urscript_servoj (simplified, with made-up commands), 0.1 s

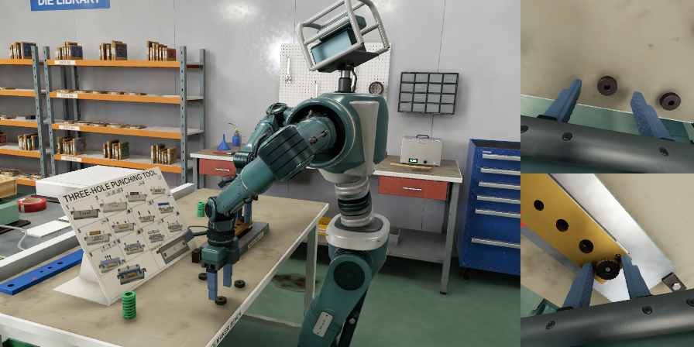R joints 90 24 -118 109 -100 63 -151, 373 -71 72, 0 1 -100, 85 -52 0, 38. L joints 71 96 -112 127 -117 57 38, 238 398 43, 0 0 -100, -3 -100 0, 68. Torso joints 471. Base. Camera -210 1334 561, 34 -92 -21, -94 -35 2
right: servoj([1.5747, 0.4143, -2.0635, 1.8983, -1.7369, 1.0996, -2.6377])
right: rq_move(167)
left: servoj([1.2328, 1.6706, -1.9615, 2.2215, -2.0411, 0.9893, 0.6584])
left: rq_move(98)
set_torso([0.471])
set_base([0.000, 0.000, 0.0000])

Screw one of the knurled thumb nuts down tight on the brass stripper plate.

right: servoj([1.5684, 0.4174, -2.0562, 1.8989, -1.7421, 1.1065, -2.5313])
left: servoj([1.2259, 1.6624, -1.9682, 2.2139, -2.0501, 0.9774, 0.6653])
